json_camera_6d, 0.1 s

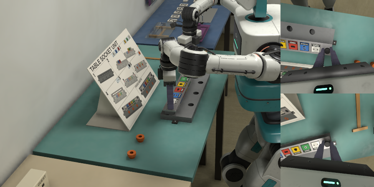R 235 -129 2022, 6 87 49, 66 -41 63, 23. L 123 44 1733, 7 87 49, -4 50 -87, 23. Base. Camera 965, -7 -87 -49
{"right": {"position": [0.235, -0.129, 2.022], "rotation": [-0.747, -0.288, 0.598, 0.661, -0.406, 0.630], "gripper": 0.023}, "left": {"position": [0.123, 0.044, 1.733], "rotation": [0.997, -0.039, -0.069, -0.041, 0.498, -0.866], "gripper": 0.023}, "base": [0.000, 0.000, 0.000]}

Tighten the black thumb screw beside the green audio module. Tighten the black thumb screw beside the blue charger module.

{"right": {"position": [0.235, -0.130, 2.022], "rotation": [-0.350, -0.446, 0.824, 0.935, -0.225, 0.275], "gripper": 0.000}, "left": {"position": [0.121, 0.043, 1.734], "rotation": [0.856, 0.202, -0.475, -0.512, 0.455, -0.729], "gripper": 0.000}, "base": [0.000, 0.000, 0.000]}
